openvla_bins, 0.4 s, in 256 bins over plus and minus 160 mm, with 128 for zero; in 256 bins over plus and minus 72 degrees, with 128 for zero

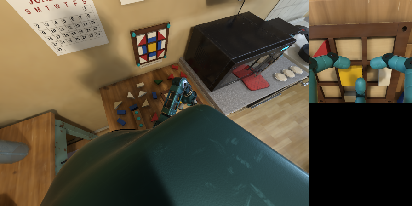R 206 11 764, 2 45 89, -99 -12 9, 40, tips 0 -28 136, 24 14 136, -25 14 136. Base. Head -46 62. Camera 742, 0 -46 -89

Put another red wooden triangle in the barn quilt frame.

48 157 112 128 111 96 68 128 128 128 128 128 128 128 128 128 128 128 128 128 128
